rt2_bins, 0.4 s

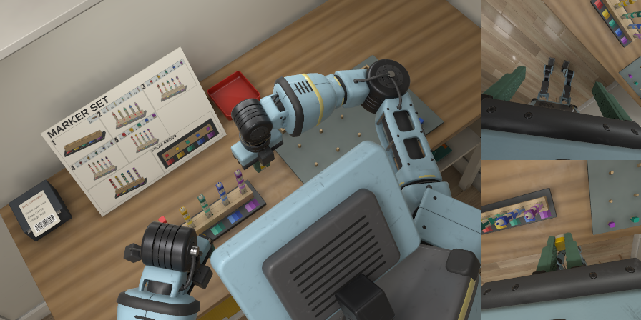R 479 -305 209, 0 -1 -100, -50 -87 0, 14. L 422 54 424, 0 0 -100, 0 -100 0, 110. Base. Camera 92 228 1481, 30 -36 -88, -89 -43 -13

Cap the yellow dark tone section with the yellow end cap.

0 177 185 154 129 128 130 254 128 128 128 128 128 128 0 128 128 128
